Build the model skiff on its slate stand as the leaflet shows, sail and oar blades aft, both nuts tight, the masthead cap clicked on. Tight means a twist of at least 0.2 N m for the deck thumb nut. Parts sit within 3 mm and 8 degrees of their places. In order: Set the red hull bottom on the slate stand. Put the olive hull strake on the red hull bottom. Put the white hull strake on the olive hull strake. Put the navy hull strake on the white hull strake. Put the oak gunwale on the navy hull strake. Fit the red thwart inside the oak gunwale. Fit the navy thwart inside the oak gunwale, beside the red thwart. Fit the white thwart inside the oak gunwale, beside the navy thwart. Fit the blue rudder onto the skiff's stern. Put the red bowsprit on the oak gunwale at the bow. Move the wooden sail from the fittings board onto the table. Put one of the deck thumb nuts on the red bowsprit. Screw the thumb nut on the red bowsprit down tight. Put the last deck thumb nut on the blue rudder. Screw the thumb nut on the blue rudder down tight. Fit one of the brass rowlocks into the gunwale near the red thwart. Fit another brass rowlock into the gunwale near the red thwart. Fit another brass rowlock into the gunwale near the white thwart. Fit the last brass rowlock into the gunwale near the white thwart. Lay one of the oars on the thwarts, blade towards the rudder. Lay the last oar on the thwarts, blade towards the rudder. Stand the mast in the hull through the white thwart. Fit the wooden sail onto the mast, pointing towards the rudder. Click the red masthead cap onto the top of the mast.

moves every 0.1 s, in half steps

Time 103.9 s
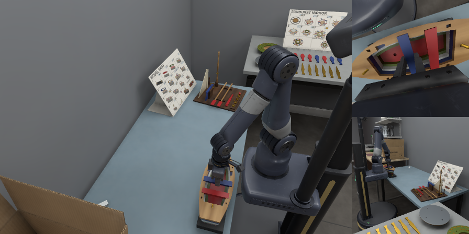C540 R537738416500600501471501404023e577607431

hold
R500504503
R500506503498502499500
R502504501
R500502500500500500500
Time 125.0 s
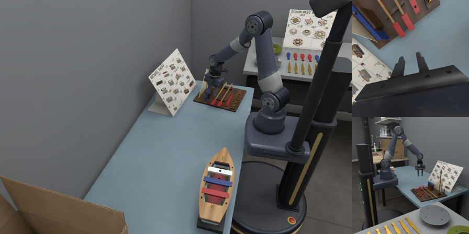C540 R546736578494600501574505433033e587613536

R501514625501474493500
R500514619501474493500
R500514608501476493500
R500512582501482496500
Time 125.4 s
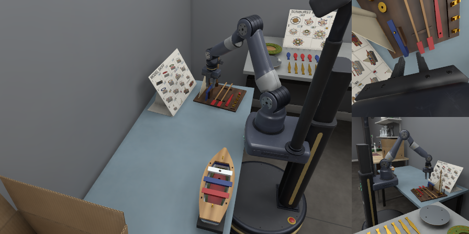C540 R546739604499600499586500449033e583623552

R501510557501488498500
R499506531501494498500
R501504514
R500502503
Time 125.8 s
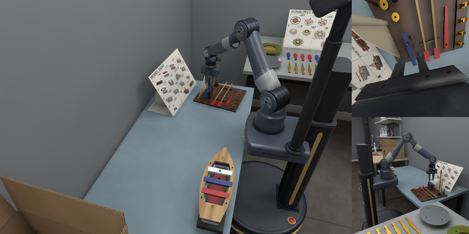C540 R546740612500600499589499454033e582627557

R500500500
hold
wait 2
R501500498500498500500
R503500497
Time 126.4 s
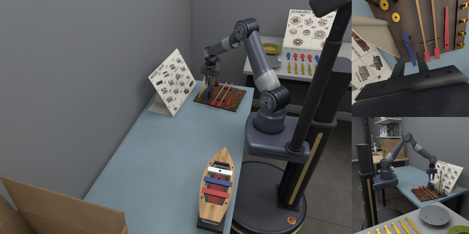C540 R546741612500600500589499454033e581627557

hold
hold
hold
R500516497
R500534497
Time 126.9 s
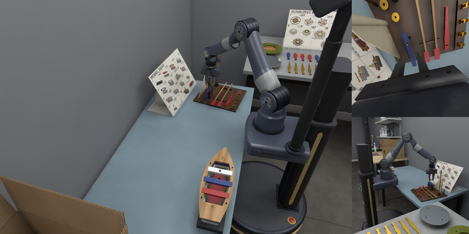C540 R547742612500600500589499454033e581628558

R501542498
R501538498
R500522500
hold
